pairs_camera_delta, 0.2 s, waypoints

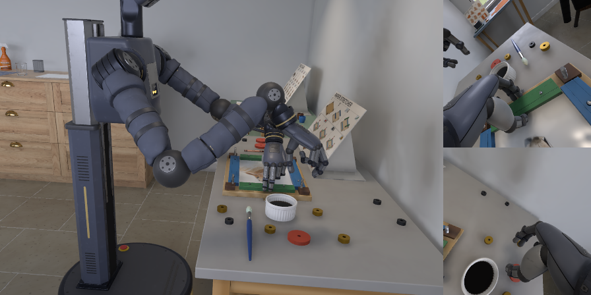R 222 61 973, -4 95 31, 97 11 -21, 46, tips 15 17 124, 24 78 126, 6 78 125, -10 40 66, -21 39 60. L 147 120 1163, -6 96 27, 5 -27 96, 35, tips 15 -21 124, 24 -71 126, 7 -71 125, -11 -43 56, -22 -42 51. Base. Camera 501, 4 -95 -31

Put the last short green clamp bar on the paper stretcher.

R: position x=+0 y=+0 z=+0 grip=-1 thumb thumb_x=+0 thumb_y=+0 thumb_z=+0 index index_x=+0 index_y=+0 index_z=+0 middle middle_x=-1 middle_y=+0 middle_z=+0 ring ring_x=+0 ring_y=+0 ring_z=+0 little little_x=+1 little_y=+0 little_z=+0 | L: position x=+0 y=+0 z=+0 grip=+12 thumb thumb_x=+0 thumb_y=+8 thumb_z=+0 index index_x=+0 index_y=-8 index_z=+0 middle middle_x=+0 middle_y=-7 middle_z=+0 ring ring_x=+0 ring_y=+1 ring_z=+2 little little_x=+0 little_y=+1 little_z=+1
